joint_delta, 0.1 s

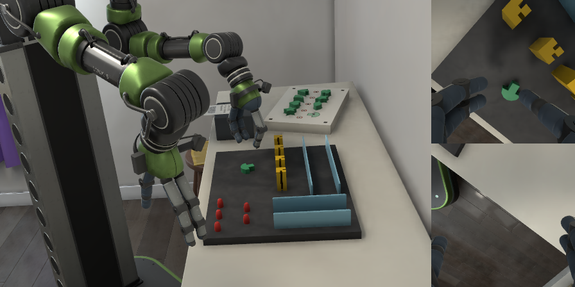R joints -8 58 17 6 -115 9, 665 -124 175, 0 0 -100, 100 0 0, 126, tips 0 -75 146, 12 74 147, -12 74 147. L joints 13 -18 114 11 -58 161, 409 280 93, -1 1 -100, 100 -4 -1, 36, tips 0 27 145, 12 -26 146, -12 -26 146. Torso joints 744. Base. Camera 1334 -499 656, -73 53 -42, 63 77 -11

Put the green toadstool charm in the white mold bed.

R500497507500497500500 L458512437501559509499t500500500i500501500m500500500 B500500500
